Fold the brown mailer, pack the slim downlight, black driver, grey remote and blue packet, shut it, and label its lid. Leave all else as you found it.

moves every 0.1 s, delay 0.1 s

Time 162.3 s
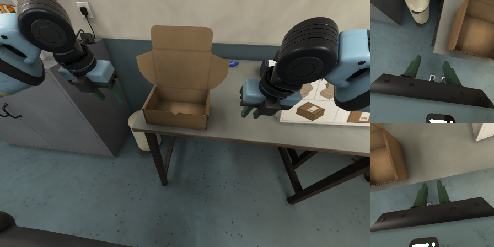C547 R553575320502595532599503487024e620527261 L438567333504596527599500485055e373543279 E508547

R542496444493500500500 L464486452491500502500
R542495444493500500500 L464486452491499502500
R542495444494500500500 L467487455492499501500
R542495444494500500500 L479492471
R539495447493500500500 L492497489
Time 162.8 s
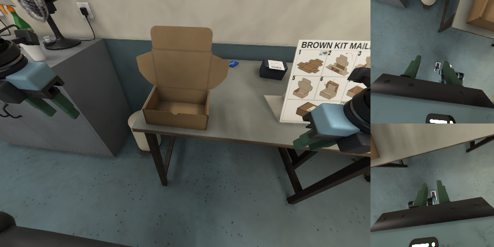C547 R575572290501597523599502487024e638532232 L421561309502599514599500486055e362541262 E508547

R525497467
R509499488498500500500 L500500501
L499500501499500500500
hold
hold
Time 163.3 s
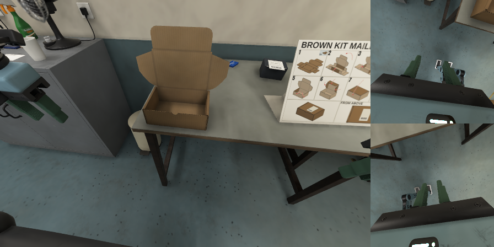C547 R583570278501598518599502487024e641535222 L420560308502599513599499486055e362541262 E508547

R501497500 L500497500
R501491500e500497501 L500491500e502496502
R500485500e500495503 L500485500e502493503
R500480500e500493504 L500480499e504491504
R500475500501500500500e499489504 L500475500501500500500e504488505
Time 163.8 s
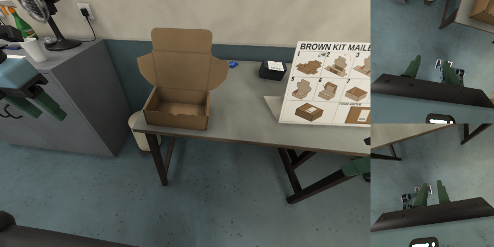C547 R583569279501598518599502487024e641536224 L420559309502599513599499486055e363541265 E508547

R500477501e499487503 L500477500e504486504
R500481500e499487502 L500481500e503485502
R500482500e499485501 L500482500e502483500
R500478500e499482501 L500478500e502480500
R500478500e499483501 L500479499e501480499
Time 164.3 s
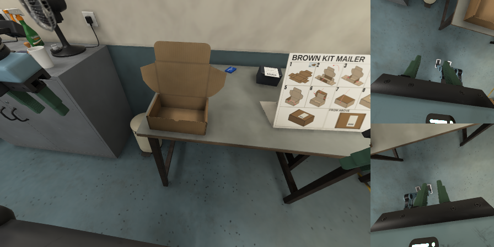C547 R584568282501598519599502487024e641539228 L420558312503599514599499486055e365544269 E508547

R500482500e499486501 L500482499e501483499
R500483500e499487500 L500483500e501484499
R500482500e499485499 L500482501e501482498
R500478500501500500500e498481499 L500478500501500500500e501478497
R500478500e498481498 L500478499e501478497
